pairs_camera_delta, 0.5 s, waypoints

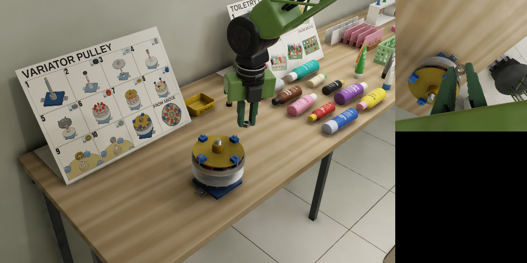R 120 -15 1003, 0 81 58, 98 -11 16, 18. Base. Camera 1495, 0 -82 -58

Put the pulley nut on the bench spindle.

position x=-67 y=+18 z=-67 rotation rx=+0.0 ry=-17.0 rz=-12.2 grip=-9 | base forward=+0 left=+0 turn_left=+0.0
